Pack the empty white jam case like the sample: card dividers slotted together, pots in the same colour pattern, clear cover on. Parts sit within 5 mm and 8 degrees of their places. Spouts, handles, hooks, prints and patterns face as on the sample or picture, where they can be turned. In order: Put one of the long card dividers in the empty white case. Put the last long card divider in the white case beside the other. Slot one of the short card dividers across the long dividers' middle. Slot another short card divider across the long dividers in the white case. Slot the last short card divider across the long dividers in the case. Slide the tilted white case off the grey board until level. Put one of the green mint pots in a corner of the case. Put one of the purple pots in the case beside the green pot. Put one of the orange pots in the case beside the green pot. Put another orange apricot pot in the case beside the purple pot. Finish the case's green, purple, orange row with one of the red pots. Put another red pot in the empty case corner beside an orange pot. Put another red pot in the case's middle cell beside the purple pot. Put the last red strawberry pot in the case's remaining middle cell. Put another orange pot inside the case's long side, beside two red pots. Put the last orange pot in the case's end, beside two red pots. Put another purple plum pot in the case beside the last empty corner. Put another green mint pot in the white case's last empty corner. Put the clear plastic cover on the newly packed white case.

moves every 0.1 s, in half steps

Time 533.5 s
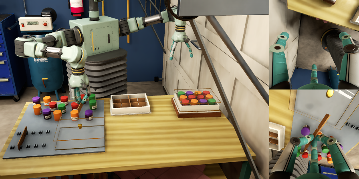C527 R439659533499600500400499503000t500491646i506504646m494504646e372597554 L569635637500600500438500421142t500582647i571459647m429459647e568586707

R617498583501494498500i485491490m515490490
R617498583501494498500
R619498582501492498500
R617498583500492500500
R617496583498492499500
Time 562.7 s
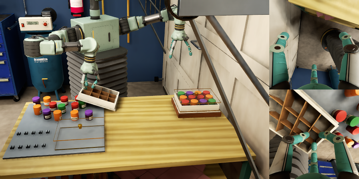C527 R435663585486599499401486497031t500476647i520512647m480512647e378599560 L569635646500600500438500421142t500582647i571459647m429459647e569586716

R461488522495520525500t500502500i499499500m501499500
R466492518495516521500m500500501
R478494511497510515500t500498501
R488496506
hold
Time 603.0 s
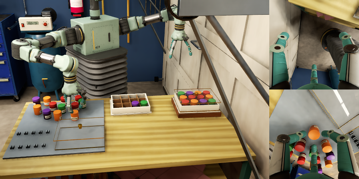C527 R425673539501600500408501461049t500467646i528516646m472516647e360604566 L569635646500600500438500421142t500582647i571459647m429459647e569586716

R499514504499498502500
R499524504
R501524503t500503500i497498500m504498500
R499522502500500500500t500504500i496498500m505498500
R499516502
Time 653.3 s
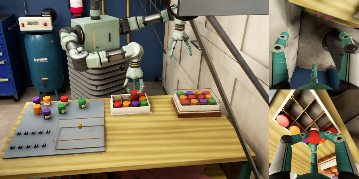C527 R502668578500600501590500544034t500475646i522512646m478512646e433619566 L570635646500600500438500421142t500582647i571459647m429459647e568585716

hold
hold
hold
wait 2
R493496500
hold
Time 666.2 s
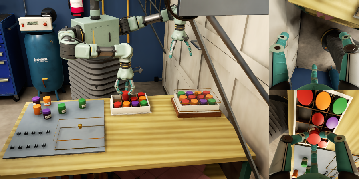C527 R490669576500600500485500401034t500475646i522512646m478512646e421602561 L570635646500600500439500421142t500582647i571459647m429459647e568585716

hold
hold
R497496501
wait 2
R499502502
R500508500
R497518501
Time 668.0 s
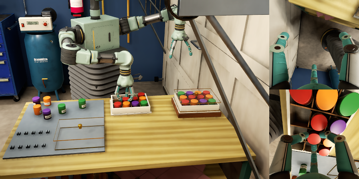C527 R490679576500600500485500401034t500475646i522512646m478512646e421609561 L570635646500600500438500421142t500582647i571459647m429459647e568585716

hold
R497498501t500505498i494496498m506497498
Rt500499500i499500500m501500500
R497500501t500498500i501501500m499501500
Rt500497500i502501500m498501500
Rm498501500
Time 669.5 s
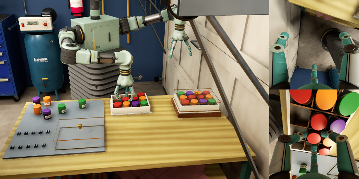C527 R489678576500600500485500401045t500470646i526515646m474515646e421608561 L570635646500600500438500421142t500582647i571459647m429459647e568585716

R478452500500506500500t500498500i502501500m498501500
R445448496500514500500
R409456491500528500500
R381472489502538501500
R368484487502546501500
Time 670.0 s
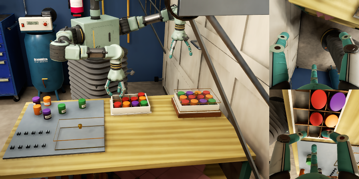C527 R475670575500600500469500405048t500468646i528516646m472516646e409603559 L570635646500600500438500421142t500582647i571459647m429459647e568585716

R363492488502550501500
R363496488500552500500
R363496491500552500500
R364496493499552502500
R363496498501552503500
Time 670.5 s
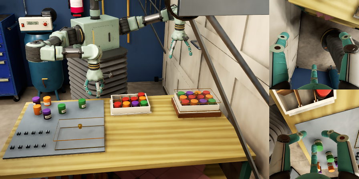C527 R446670572500600500436500423049t500468646i528516646m472516646e379605560 L569635646500600500438500421142t500582647i571459647m429459647e568585716

R365496499501550503500
R364496501500550500500
R364496503500552500500
R365496506500552500500
R365496509502552501500
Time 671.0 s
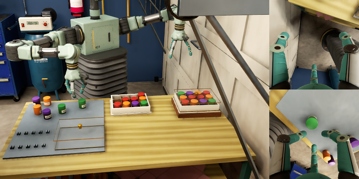C527 R417669573501600500412501452049t500468646i528516646m472516646e349608571 L569635646500600500438500421142t500582647i571459647m429459647e568585716

R364498511501550503500
R364498513499550502500
R364498513499552502500
R371500515500552500500
R378504515500552500500
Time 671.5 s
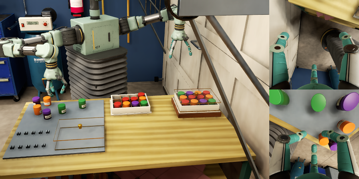C527 R389669575501600500401501488049t500468646i528516646m472516646e324612594 L569635646500600500438500421142t500582647i571459647m429459647e568585716

R400512514502546501500
R430518510501540503500
R459518506501530503500
R481512504
hold
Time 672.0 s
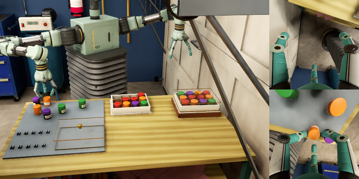C527 R377673576500600501401500512049t500468646i528516646m472516646e315613609 L569635646500600500439500421142t500582647i571459647m429459647e568585716

hold
hold
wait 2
R502496501
R503496502
hold
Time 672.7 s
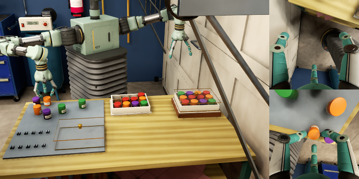C527 R377673576500600501401500512049t500468646i528516646m472516646e315613609 L569635646500600500438500421142t500582647i571459647m429459647e568585716

hold
hold
R501506503e502510497
R501516503498500499500
R501524503
R499526502t500503500i497498500m503498500
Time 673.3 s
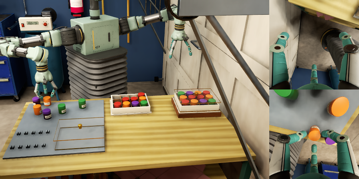C527 R377675577500600500401500512049t500468646i528516646m472516646e315614609 L569635646500600500438500421142t500582647i571459647m429459647e568585716

R499522502i496498500m504498500
R499516502t500504500i496498500m504498500
Rt500503500i496498500m504498500
R501502503t500503500i496498500m504498500
R501500503t500503501i496498500m504498500
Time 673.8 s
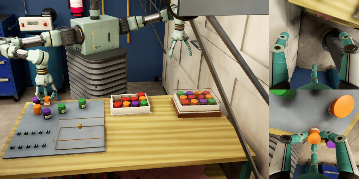C527 R377679576500600500401500512038t500473646i523513647m477514647e315615609 L569635646500600500438500421142t500582647i571459647m429459647e568585716

Rt500503501i501500500m499500500
Rt500501500i497498499m503498499
Rt500505498i491495497m508495497
Rt500508496i486492494m514492494
Rt500509496i486492494m514492494
R499488502
R500468500
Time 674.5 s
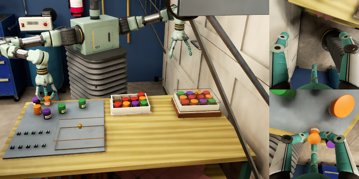C527 R377678577500600500401500512034t500475646i522512646m478512646e315614609 L569635646500600500438500421142t500582647i571459647m429459647e568585716

R510442500500508500500
R526418498500524500500
R554414496500542500500
R584430495500558500500
R609454493500570500500
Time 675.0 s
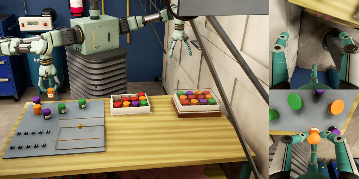C527 R387664575500600500407500536034t500475646i522512646m478512646e319612601 L569635646500600500438500421142t500582647i571459647m429459647e568585716

R625476491500576500500
R629490492500578500500
R630496495500578500500
R629496499500578500500e625474399
R633496502498578499500e628478409
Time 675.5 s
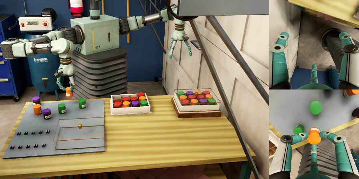C527 R414662573499600500440499580034t500475646i522512646m478512646e342607576 L569635646500600500438500421142t500582647i571459647m429459647e568585716

R633496504498580499500m514494494e636484419
R631498508501580498500e637490432
R630496512501580498500
R631496515498578499500
R629496521498578499500
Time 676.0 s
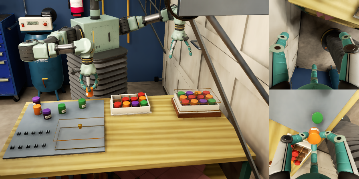C527 R442662575499600500493500600034t500475646i522512646m478512646e371605562 L569635646500600500438500421142t500582647i571459647m429459647e568585716

R629496524498578499500
R627498527501578498500
R628498530501578498500
R625498533498578499500
R625496537498578499500
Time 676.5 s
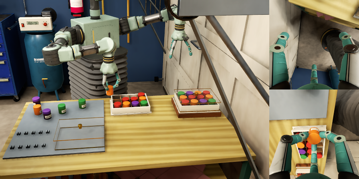C527 R470662580499600500548500588034t500475646i522512646m478512646e400608558 L569635646500600500438500421142t500582647i571459647m429459647e568585716

R625496540498578499500
R624498542501578498500
R618504540501574498500
R609514539498564499500t500509496i486494494
R585524532498546499500
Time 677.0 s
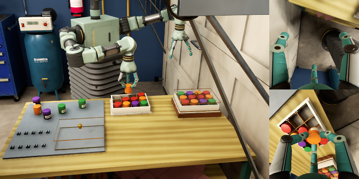C527 R495664589499600500585501552034t500475646i522512646m478513646e428613563 L570635646500600500438500421142t500582647i571459647m429459647e568585716

R551532521498526499500
R520528509
R503518502
hold
hold
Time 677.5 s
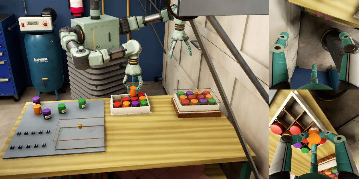C527 R500669590500600500589500545034t500475645i522513646m478513646e434617566 L569635646500600500438500421142t500582647i571459647m429459647e568585716

hold
hold
hold
R496498499
R494498498
hold
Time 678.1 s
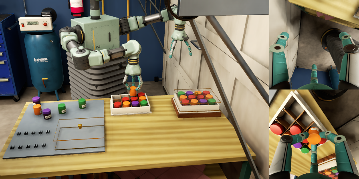C527 R500669590500600500589500545034t500475645i522513646m478513646e434617566 L570635646500600500439500421142t500582647i571459647m429459647e568585716

hold
hold
R494502501
R494508501
R494518501
R497524501
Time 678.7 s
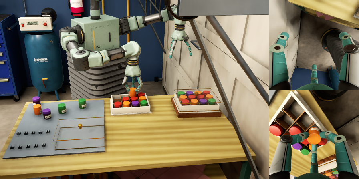C527 R499671590500600500589500545034t500475645i522513646m478513646e434618566 L570635646500600500438500421142t500582647i571459647m429459647e568585716

R497532501
R498534499
R497532501
R497524501m514495495
R497516501
